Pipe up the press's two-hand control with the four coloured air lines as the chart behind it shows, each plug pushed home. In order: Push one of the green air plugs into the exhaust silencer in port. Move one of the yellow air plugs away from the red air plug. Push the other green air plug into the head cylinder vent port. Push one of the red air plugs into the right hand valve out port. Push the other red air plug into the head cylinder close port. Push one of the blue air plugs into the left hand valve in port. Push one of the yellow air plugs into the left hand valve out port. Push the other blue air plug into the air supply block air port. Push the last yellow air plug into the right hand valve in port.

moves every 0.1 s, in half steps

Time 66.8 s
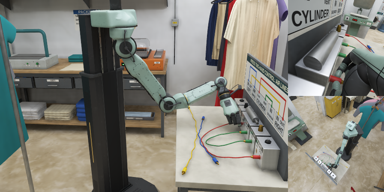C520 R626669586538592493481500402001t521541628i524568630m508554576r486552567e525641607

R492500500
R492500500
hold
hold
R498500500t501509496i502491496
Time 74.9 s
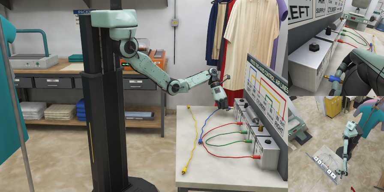C520 R627670643537592492480500402002t522540628i524569631m508554575r486552567e534624636

R512500500t502509497i502491496
R512500498
R512500498
R512498498
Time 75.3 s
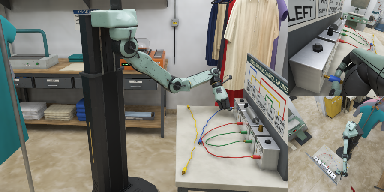C520 R630670643537592491478500402002t522541629i525569631m508554576r486552567e537621636

R512500498
R512500498t502510495i501489494
Rt503512495i502488493
Rt503514494i503486492
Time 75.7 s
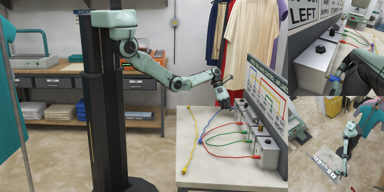C520 R631670643537592492479500402001t522541628i524569631m508554576r486552567e538620637

Rt503515493i503485491
Rt503517492i503483490
R504500499t503518491i503482489
R508500498
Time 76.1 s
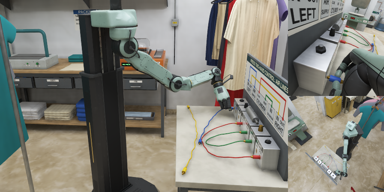C520 R632670643537592492479500402001t521541628i525569631m508554576r486552567e538620637

R512500498
R516500499
R518500500
R518502500
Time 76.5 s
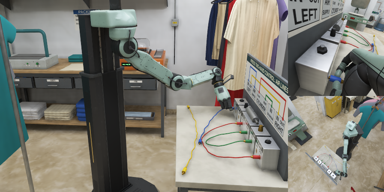C520 R632670643537592491478500402000t520542628i525569630m508554576r486552567e539618637

R520502500
R518502498
R516500499
hold
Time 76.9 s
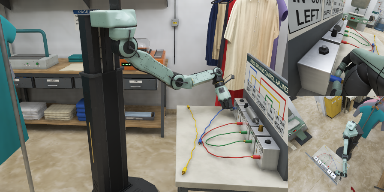C520 R634669643537592491478500402000t520542628i525569630m508554576r486552567e540616637

hold
R512502500
R508502500
R502502500
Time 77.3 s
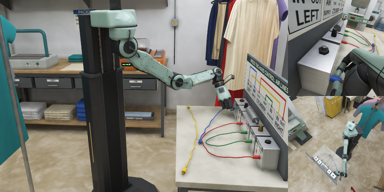C520 R634669643538592491478500402000t520542628i525569630m508554576r486552567e540617637

R498502498
R494502499
hold
hold
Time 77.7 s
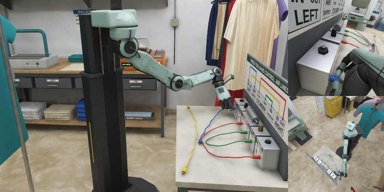C520 R633669643538592492478500402001t521542628i525569630m508554576r486552567e539618637

hold
R498502498t501509496i501491496
R500502498t499500500i500499500
Rt500499500i500501500
R500500500
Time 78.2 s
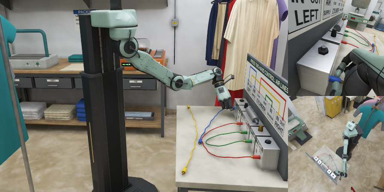C520 R633669643537592492478500402002t521540628i525569631m508554576r486552567e539618637

R500500500t501500500
R500498500t500499500i500501500
Rt501495499i500505499m500500501r500500501
Rt501492500i498510499m500499506r500498505
Rt501494501i498508500m500500507r500497508
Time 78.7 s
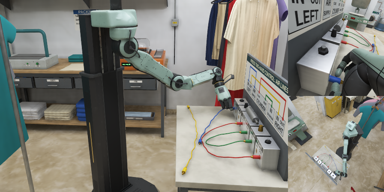C520 R633669643537592492479500402011t522535628i525576630m508553578r486551569e539618637

Rt500499501i498503501m500500507r500497508
R498496500t500501500m500500507r500499506
R492482502500498500500i500499500r500500504
R482470504500492500500m500499504
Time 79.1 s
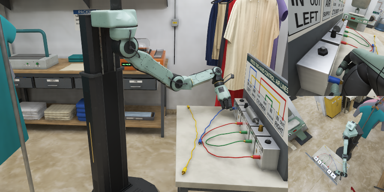C520 R633668643537592492479500402014t522533629i523579631m508553588r486548578e539619637

R469476508500482500500
R462488512500474500500m500500501r500500501
R458496515500468500500
R453500518500462500500
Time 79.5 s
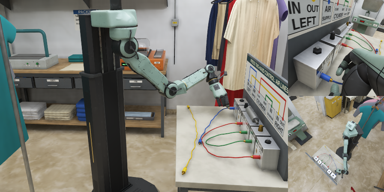C520 R626664645538592498494500400013t522533628i523579631m508552590r486548580e528631633

R447504519500456498500
R441506520500452498500
R435508524500446500500
R432510526500442500500
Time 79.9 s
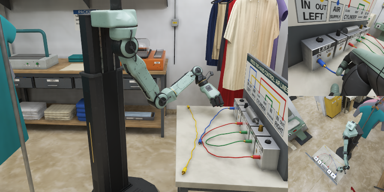C520 R614665650537592511528500404013t522533628i523579631m508552590r486548580e511644626

R432512526502440500500
R432510526502440500500
R432510526502440500500
R432510528502440500500
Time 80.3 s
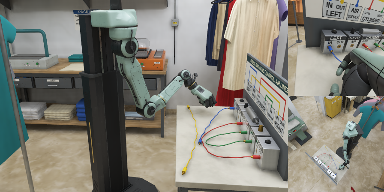C520 R599667657529592527568500426013t522533628i523579631m508552590r486548580e493653615

R434510528502440500500
R434510528502440500500
R434510528502440500500
R438510527502444500500
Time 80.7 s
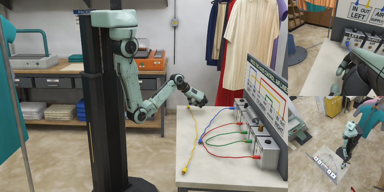C520 R581669664512592537595500469013t522533628i523579631m508552590r486548580e480657605

R444510526502450500500
R455508522502460502500
R468506515500470502500
R482504510500480502500
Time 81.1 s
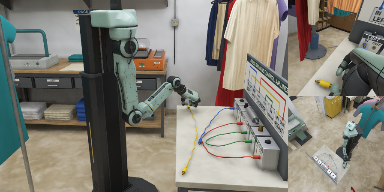C520 R570670668501592539600499500013t522533628i523579631m508552590r486548580e474658601

R491502504
hold
hold
hold
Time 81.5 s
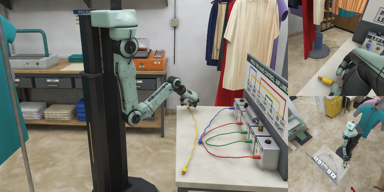C520 R569671669498592540600500504013t522533628i523579631m508552590r486548580e474658600

R502510510
R504520520
R505530523
R502536520t500501500i500498500
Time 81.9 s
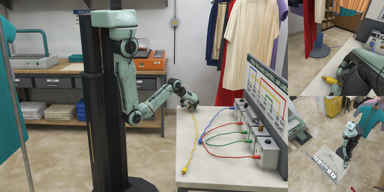C520 R570675672498592540600500504013t522533628i523579631m508552590r486548580e474658601

R500530512t500505500i500495500
R499518506
Ri500495500
Ri501495500
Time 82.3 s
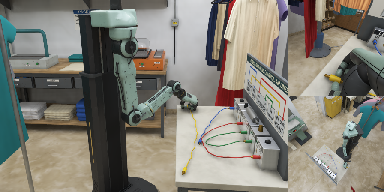C520 R570679674498592540600500504005t522538628i524573631m508552590r486548580e474658601

Rt500501500i501495500
Rt500502500i501495500
Rt500500499i500498499
Rt501504498i501495497m500500497r500500497
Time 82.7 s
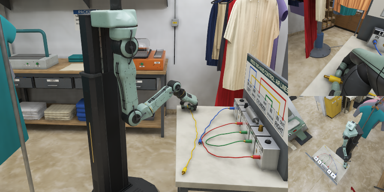C520 R570679674498592540600500503003t522538628i525570631m508552590r486548580e474658601

Rt501509496i501491495m500499496r500500496
Rt501510496i502491495m500500496
R500500500t500508498i501493497m500500496r500500497
R500490500t500504499i500496499m500500496r500500497
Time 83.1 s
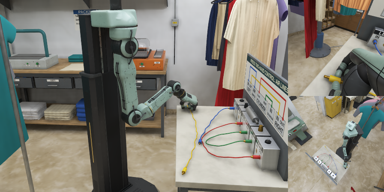C520 R570679674498592540600500504002t522539627i525568630m508552584r486549575e474658601

R502476500m500500496r500500497
R513464495502510502500i501495498m500500496r500501497
R527458492505524503500m500500496r500501497
R543456489505540505500t501505498m500500496r500501497
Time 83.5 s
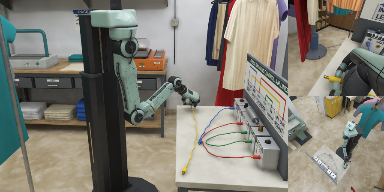C520 R573672673501591541600501495002t522539628i524569631m508552579r486549571e477657603

R554460485506552507500t501507498i501494497m500501497r500501497
R559466481506558507500t501508497i501493496
R561470479506560507500t502509496i502491495m500501499r500501498
R560476475506560507500t502510496i502490495r500501499
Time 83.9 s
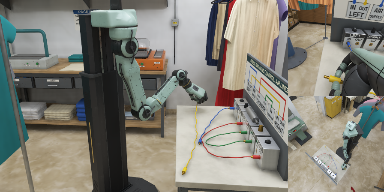C520 R588664669516589543586509450002t522540628i525568630m508554576r486551568e488655611

R559480469506560509500t502511495i502489494r500501499
R559488459506560509500
R557494451506560507500
R556502443504560507500i502490495
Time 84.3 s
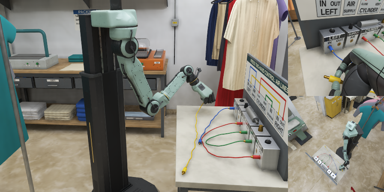C520 R599661661527588539559516421002t522540628i524568630m508554576r486552567e501650619

R556506437506560507500
R554512427506560509500
R553518422506560509500
R552520424506558507500
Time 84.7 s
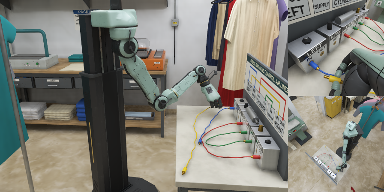C520 R614665643538589527511524404002t522540628i525568630m508554576r486552567e513644621

R550520428504554507500
R545518440503542505500
R538514455503532504500
R527512474500518502500
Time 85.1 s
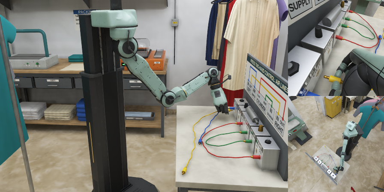C520 R623668632541590518483527405002t522540628i525568630m508554576r486552567e525638621

R518508490
R510504498500500500500t502509496i502491495
Rt501505498i501495497
Rt501504499i500496498
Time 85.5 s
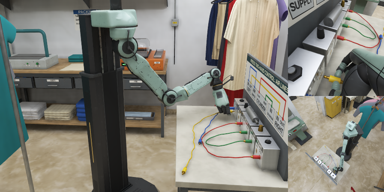C520 R625670630541590517481527406002t522540628i525568631m508554576r486552567e527636621

hold
R500500500t501506498i501495497
R504500501500502500500t501508497i501493497
R510502500500504500500i501493496
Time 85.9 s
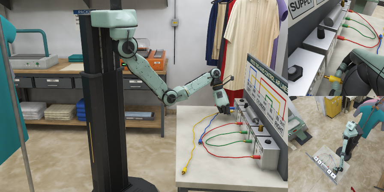C520 R626670631541590517480527406002t522540628i524569631m508554576r486552567e528636621

R512500500500504500500t502509496i502491496
R512500498
R512500498
R512500498
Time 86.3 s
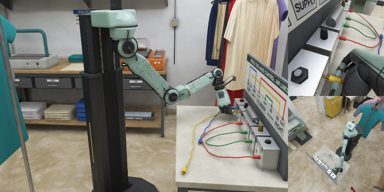C520 R629670630541590516479526406002t522540628i525568631m508554576r486552567e530634621

R512498498
R512498498t502510496i501490495
Rt503512495i502488494
R506500499t503514494i502487493
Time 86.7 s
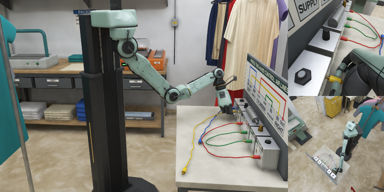C520 R630670630541590516479527406002t522540628i525568631m508554576r486552567e531633621

Rt503516493i502485492
Rt503517492i503484491
Rt503518491i500483489
Rt504518491i497482488
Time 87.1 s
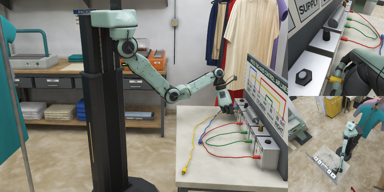C520 R630670630541590516479527406001t520541628i526568631m508554576r486552567e532632621

R504502499t506516492i501485490
R506502499t506517491i502484490
R510502498t506518491i503484490
R514500499
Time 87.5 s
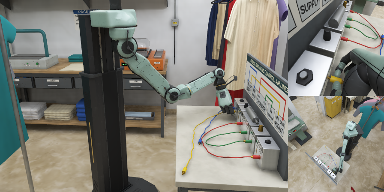C520 R631670630541590516479526406001t520541628i527568631m508554576r486552567e532632622

R518500500i501483490
R518500500
R518500498
R518500498
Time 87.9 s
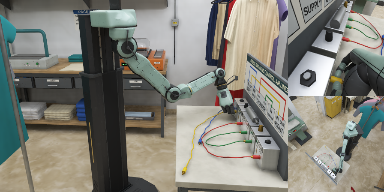C520 R632669630541590516479527406001t519541628i525568631m508554576r486552567e533631622

hold
Rt508517492
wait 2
R506502501
R502502500
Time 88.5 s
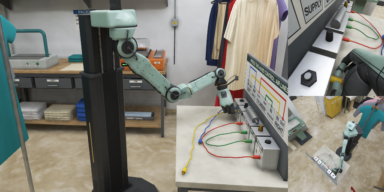C520 R632669630541590516479527406001t520541628i525568631m508554576r486552567e533631622

R496502499
R494502499
R494502499
hold
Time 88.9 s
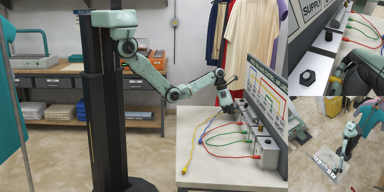C520 R632669630541590516479527406001t522540628i526567631m508554576r486552567e532632621

hold
R498502498t505514494i502488493
R500502498t501505498i500495498
R502502498t500499500i499500500
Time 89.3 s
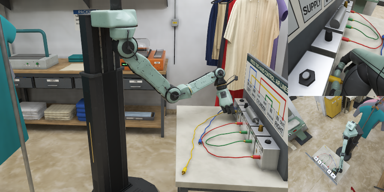C520 R632670630541590516479527406001t522540628i527568631m508554576r486552567e533632622

R502500500i499500500
R500498500t501500500i500501500
Rt501500500
R500498500t500497500i499503499
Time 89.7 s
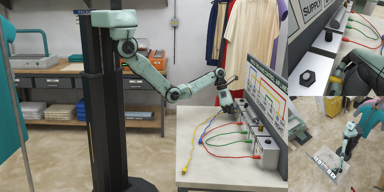C520 R632669630541590516479527406004t522538628i526569631m508554576r486552567e533631621

Rt500493501i498509499m500499504r500499504
Rt501492500i498511499m500498508r500499506
Rt501497500i499506500m500498509r500499506
R500496500t500501500m500500508r500499506
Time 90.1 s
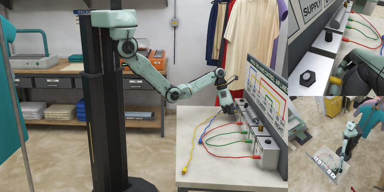C520 R632669630541590516479527406016t522530629i524580630m508551583r486550573e533631622

R493482497500498500500t500503500m500501505r500499506
R482468493496492503500i499500500m500501503r500499505
R471472477491476506500r500499503
R461484459486462511500m500500501
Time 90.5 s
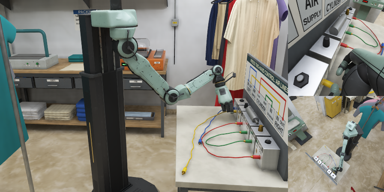C520 R628664628538591517487523404013t522533629i523579630m508552589r487549579e530634620

R454494446480454514500
R454500444479448515500
R453504442479446517500
R452504445479446517500
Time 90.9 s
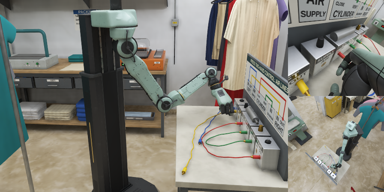C520 R616664614519597513527507404013t522534629i523579630m508552589r487548580e520643613

R452504445479446515500
R451506443479446515500
R449506441477448517500
R447506442475450519500
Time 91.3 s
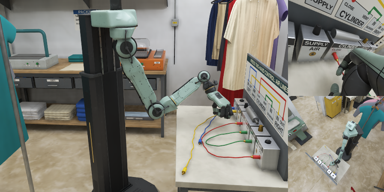C520 R605665600504600501563498422013t522534629i523579630m508552589r487548580e508650606

R442506437472452522500
R437508431466456523500
R434508430464462524500
R434508430462468524500
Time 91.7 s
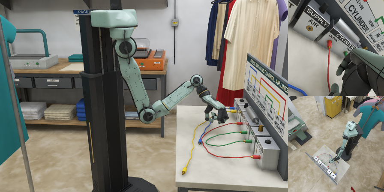C520 R592666586492597478583495445013t522534629i523579630m508552589r487548580e496654601

R434510430460476525500
R432512430458480525500
R434510430458482523500
R434510430458484523500
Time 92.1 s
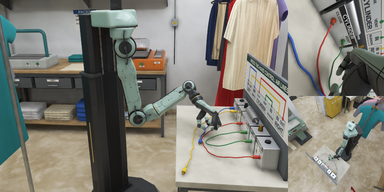C520 R576668567482581444593496463013t522534629i523579630m508552589r487548580e482657599

R440510437463486520500
R450510447469488517500
R461508461474490514500
R472506473482494510500
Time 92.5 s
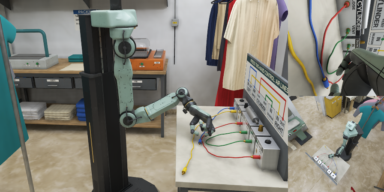C520 R566669556479566428596499471013t522534629i523579630m508552589r487548580e468658597

R487502484491498504500
hold
hold
hold
R498508502500498500500
